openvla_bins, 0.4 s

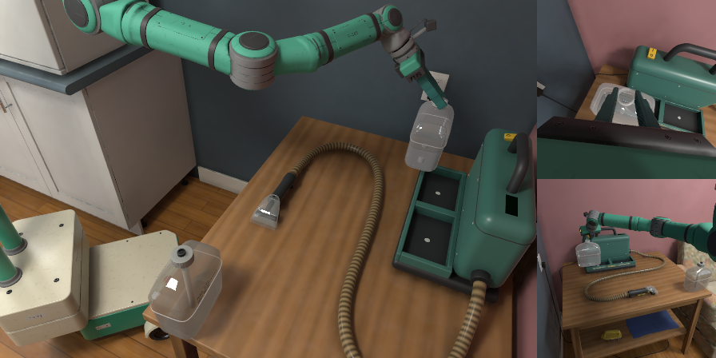R 485 -223 1085, 68 67 32, -28 63 -73, 37. Camera 1535, 1 -76 -65

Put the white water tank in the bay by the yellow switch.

144 170 82 127 128 130 54
